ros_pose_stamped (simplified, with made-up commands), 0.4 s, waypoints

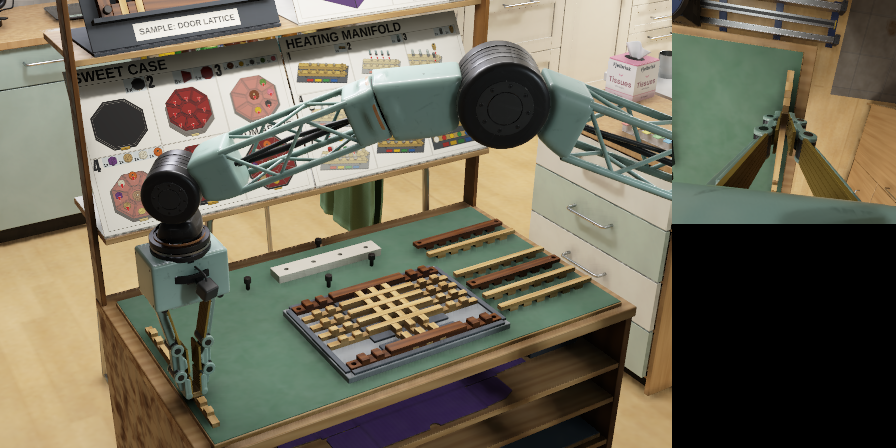R 582 896 41, 0 0 -100, 0 100 0, 11. Base. Camera -620 1306 950, 78 -43 -45, -49 -87 0
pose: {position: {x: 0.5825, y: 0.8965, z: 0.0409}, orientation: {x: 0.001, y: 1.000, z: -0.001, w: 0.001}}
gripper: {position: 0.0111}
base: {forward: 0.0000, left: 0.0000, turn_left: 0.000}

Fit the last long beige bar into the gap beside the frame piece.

pose: {position: {x: 0.5829, y: 0.8955, z: 0.0607}, orientation: {x: -0.003, y: 1.000, z: -0.001, w: 0.001}}
gripper: {position: 0.0000}
